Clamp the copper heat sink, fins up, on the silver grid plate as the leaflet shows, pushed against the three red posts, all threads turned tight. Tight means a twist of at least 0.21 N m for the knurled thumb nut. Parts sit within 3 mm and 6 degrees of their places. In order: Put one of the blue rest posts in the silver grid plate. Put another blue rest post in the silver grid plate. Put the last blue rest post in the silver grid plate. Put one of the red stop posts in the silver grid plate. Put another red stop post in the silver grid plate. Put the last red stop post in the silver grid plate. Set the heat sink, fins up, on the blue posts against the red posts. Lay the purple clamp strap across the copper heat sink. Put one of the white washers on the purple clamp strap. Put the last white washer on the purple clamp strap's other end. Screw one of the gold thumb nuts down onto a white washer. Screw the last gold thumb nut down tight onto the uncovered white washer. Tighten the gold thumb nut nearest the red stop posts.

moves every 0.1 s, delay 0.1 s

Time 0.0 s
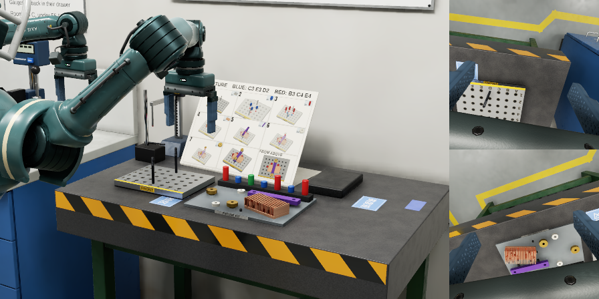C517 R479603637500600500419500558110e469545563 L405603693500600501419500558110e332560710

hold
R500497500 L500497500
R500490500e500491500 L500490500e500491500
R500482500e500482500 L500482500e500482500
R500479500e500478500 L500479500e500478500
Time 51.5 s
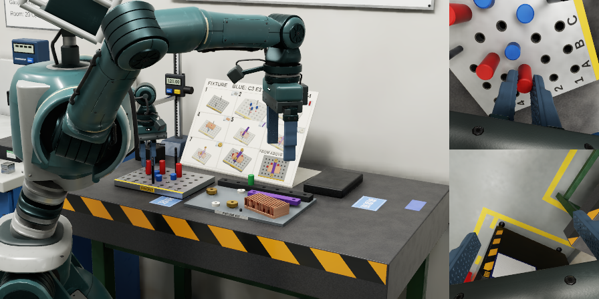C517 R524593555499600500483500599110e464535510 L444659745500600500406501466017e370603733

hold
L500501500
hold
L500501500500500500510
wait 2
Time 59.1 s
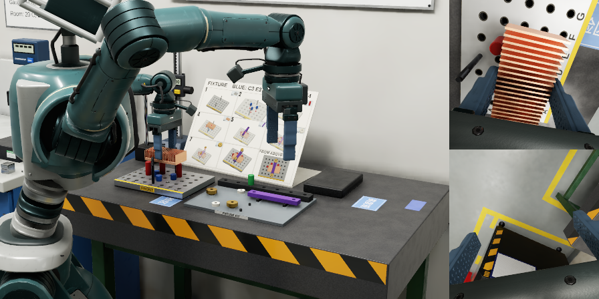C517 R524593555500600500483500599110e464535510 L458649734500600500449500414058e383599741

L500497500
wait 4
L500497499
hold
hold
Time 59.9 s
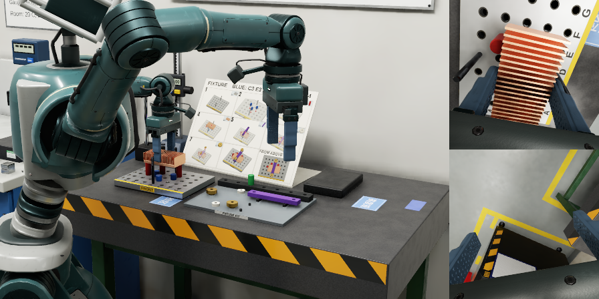C517 R524593555499600500483500599110e464535510 L457650735500600500449500414058e383600741

hold
L500500499
L500502498500500501500
L500506498
L500510499
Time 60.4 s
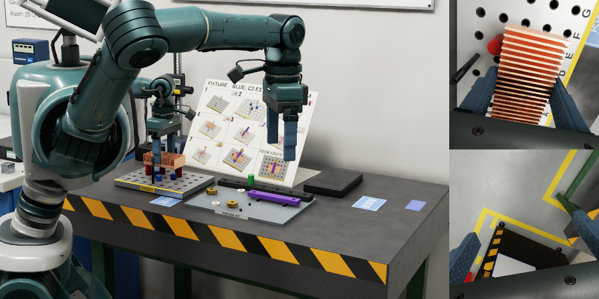C517 R524593555499600500483500599110e464535510 L457651734499600500449499414058e383599741

L500511500
L500510500
L500506500
L500503500
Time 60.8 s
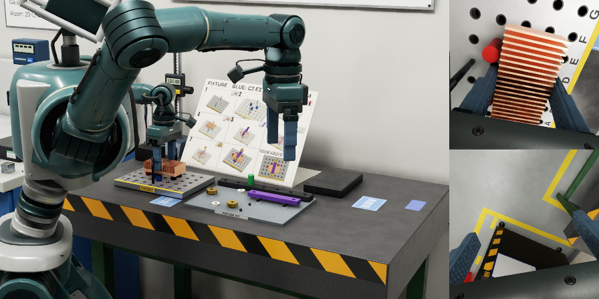C517 R524593555499600500483500599110e464535510 L457657734499600500449499414058e383598742

hold
L499498501
hold
L499497502
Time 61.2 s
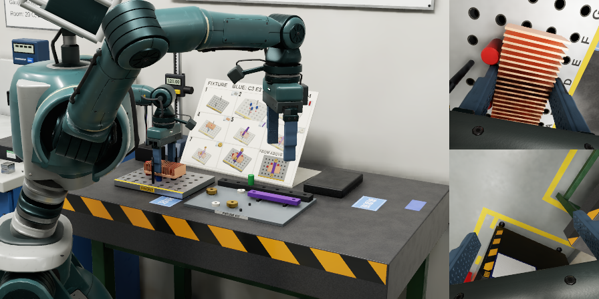C517 R524593555499600500483500599110e464535510 L457658735499600500449500414058e383598742

hold
hold
hold
L500500499501500500510
L500500499501500500505
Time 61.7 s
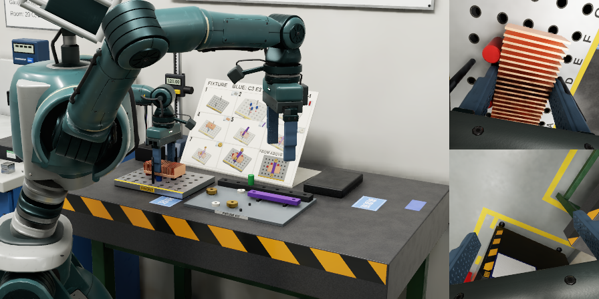C517 R524593555499600500483500599110e464535510 L457658735499600500449499414058e383598741

hold
hold
L500493500
L500480500e499505499
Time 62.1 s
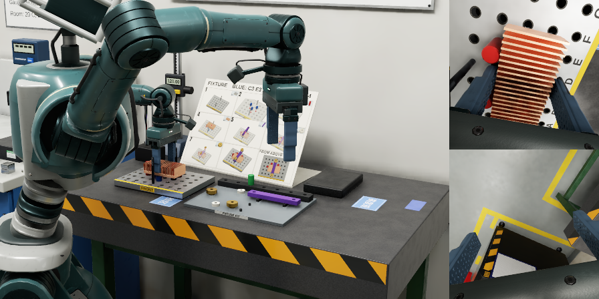C517 R524593555499600500483500599110e464535510 L457658735499600501449500414063e383598741

L510474494
L527478485
L541486478
L547493475
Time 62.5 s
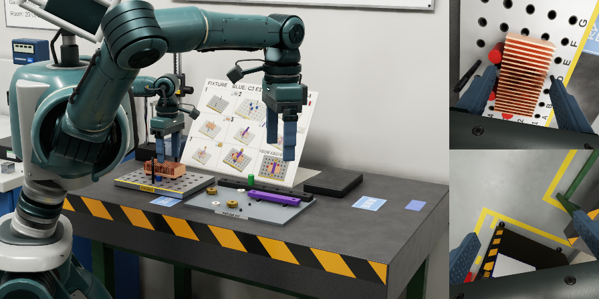C517 R524593555499600500483500599110e464535510 L462649732499600501449500414063e389596744

L548498475
L548499475
L548500474
L549500474
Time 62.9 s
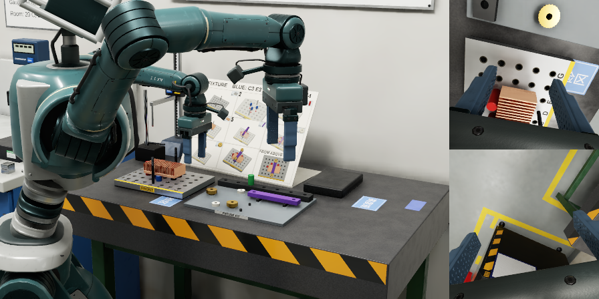C517 R524593555499600500483500599110e464535510 L483647721499600501449500414063e414583749

L549499474499500499500
L548499474
L548499475
L549499475
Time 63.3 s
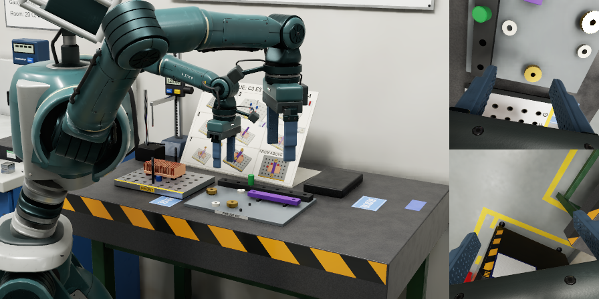C517 R524593555499600500483500599110e464535510 L503647709499600500449500414063e439575744

L549499474
L548500474
L547501475
L547503476
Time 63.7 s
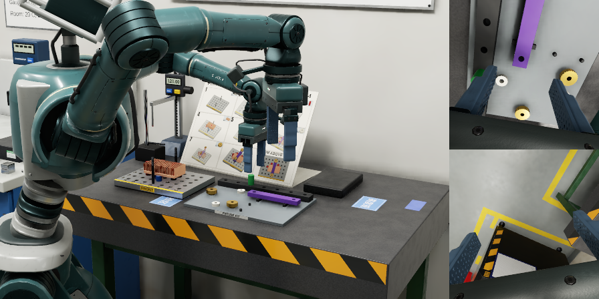C517 R524593555499600500483500599110e464535510 L524647698499600500449500414063e460574732

L539508480
L526515487
L513515495
L504509499
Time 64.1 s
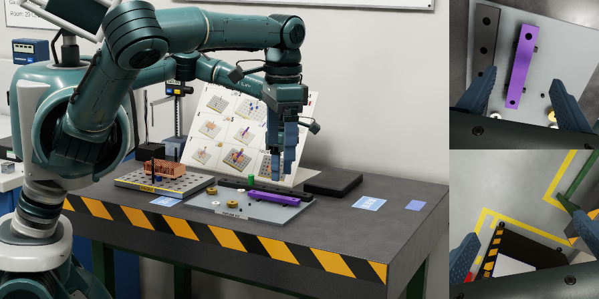C517 R524593555499600500483500599110e464535510 L540650689499600500449500414063e474578719

hold
hold
hold
hold
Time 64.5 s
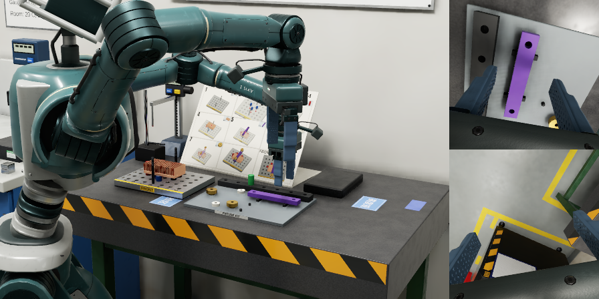C517 R524593555499600500483500599110e464535510 L541653688500600500449500414063e475579718

hold
L500499501
hold
L500500501
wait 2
L498507501500500500473
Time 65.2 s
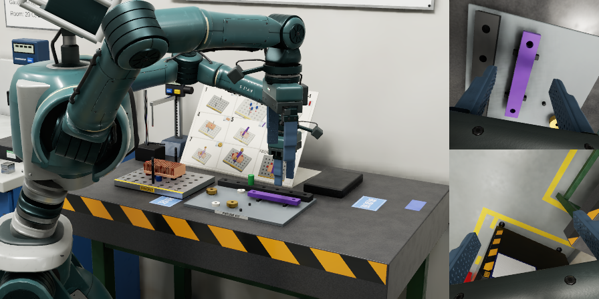C517 R524593555499600500483500599110e464535510 L541652689500600500449500414063e475579718

L496513502
L495516503
L495515503
L495514503e498501502
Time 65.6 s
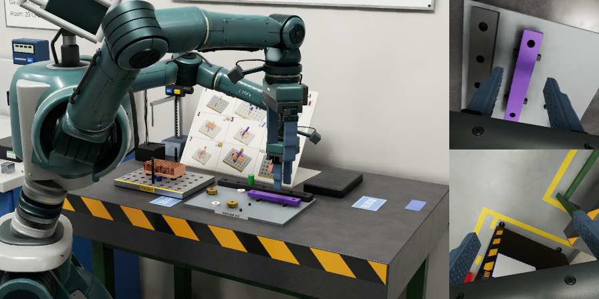C517 R524593555499600500483500599110e464535510 L540657689500600500449500414044e474581719

L496513502e498503502
L498512501e499505501
L499512501e500506500
L500510500e502504498
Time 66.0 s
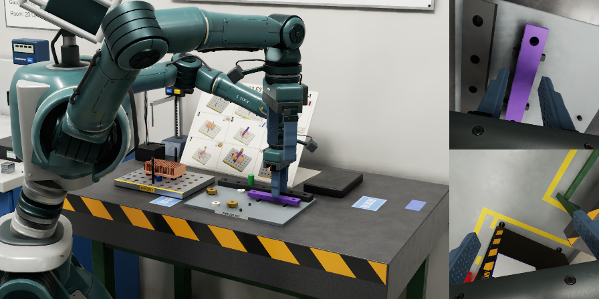C517 R524593555499600500483500599110e464535510 L538663690500600500449500414036e474583720

L500508500
hold
hold
L500500500
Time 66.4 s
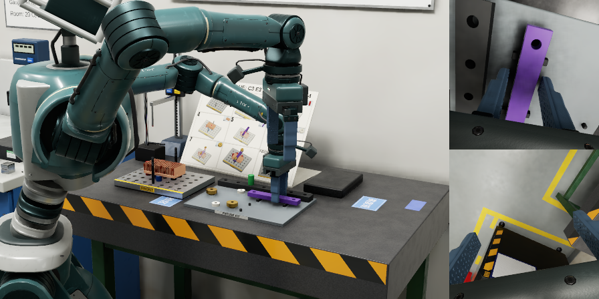C517 R524593555499600500483500599110e464535510 L538666691500600500449500414036e474584719

hold
L500500500500500499464
hold
hold
hold
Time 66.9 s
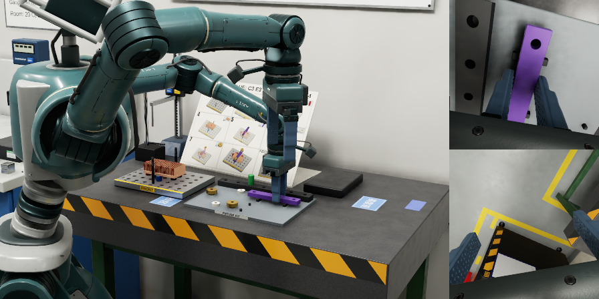C517 R524593555499600500483500599110e464535510 L538666691501600500449501414024e474584720

L499498500
L497488502500498500500
L492477505500494500500
L478474513500486501500
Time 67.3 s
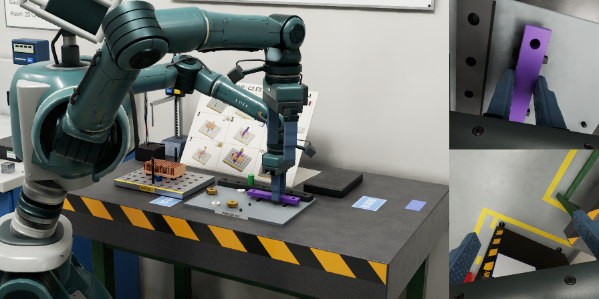C517 R524593555499600500483500599110e464535510 L538664691501600500450501414023e473583721

L465478521500479501500
L458484526500476500500
L456487526500475500500
L455488526500474501500
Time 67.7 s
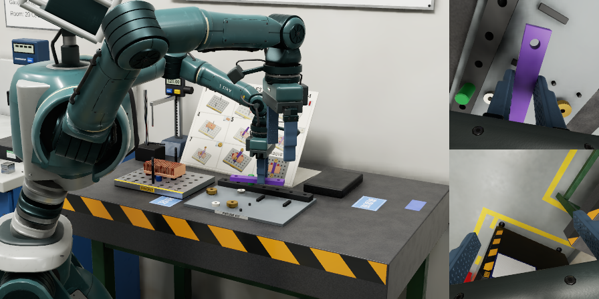C517 R524593555499600500483500599110e464535510 L525655699501600500475501403023e461577732

L455488527500474501500
L455488527500475501500
L456488527500475501500
L456488527500474501500
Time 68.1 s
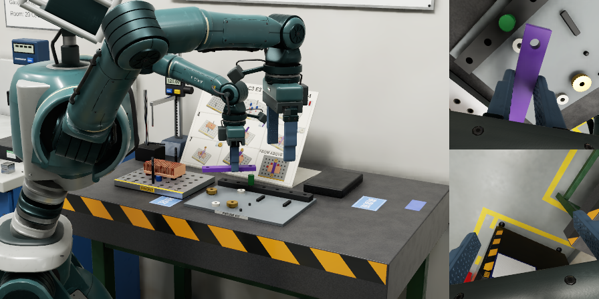C517 R524593555499600500483500599110e464535510 L506650711501600500513500401023e440576743

L456488527500474501500
L456488527500475501500
L456488528501475501500
L455488528501474501500
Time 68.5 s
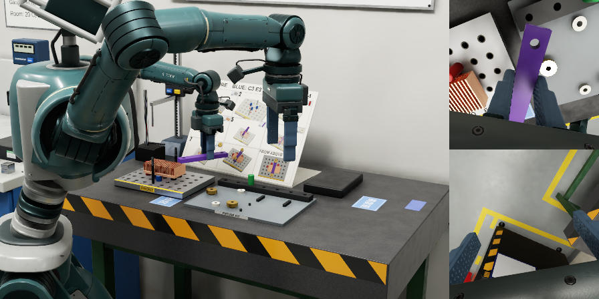C517 R524593555499600500483500599110e464535510 L487645722500600500549500413023e417582748

L455489528500474501500
L456490527500475500500e452530488
L459494526500477501500e458530486
L470504519500485501500
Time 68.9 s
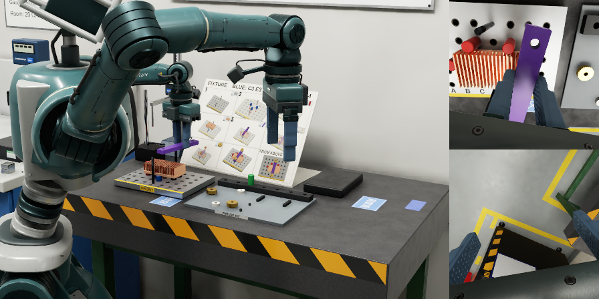C517 R524593555499600500483500599110e464535510 L468640734501600500578500437023e394593746

L482512512501493501500
L492511506
hold
hold
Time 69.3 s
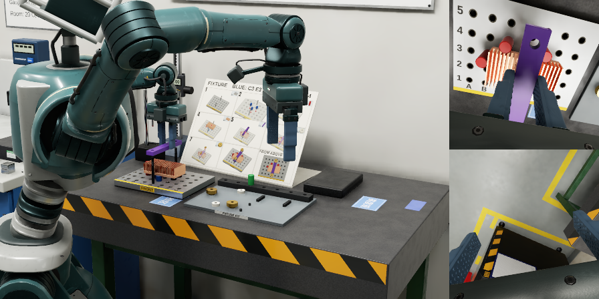C517 R524593555499600500483500599110e464535510 L459643740500600501586501449023e385599742

hold
L500501501499500500500
L500503501
L499505501
L500506501
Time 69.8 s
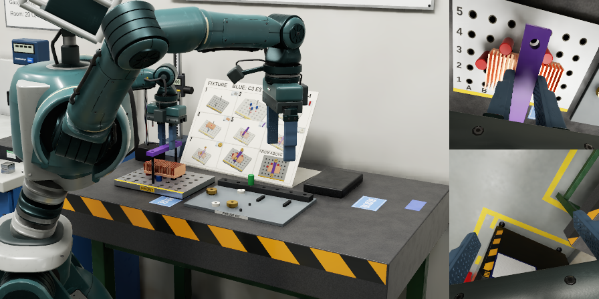C517 R524593555499600500483500599110e464535510 L459644740500600500586500449023e385599742

L500508500
L500511500
L500513500
L500513500
